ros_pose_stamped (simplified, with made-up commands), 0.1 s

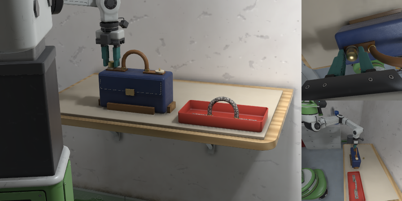R 730 -165 173, 0 0 -100, -44 -90 0, 33. Base. Camera -962 -239 595, 95 -4 -32, -5 -100 -3
pose: {position: {x: 0.7300, y: -0.1649, z: 0.1734}, orientation: {x: -0.974, y: 0.228, z: 0.001, w: 0.000}}
gripper: {position: 0.0334}
base: {forward: 0.0000, left: 0.0000, turn_left: 0.000}

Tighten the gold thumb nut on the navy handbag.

pose: {position: {x: 0.7302, y: -0.1649, z: 0.1750}, orientation: {x: -0.999, y: -0.036, z: 0.001, w: 0.000}}
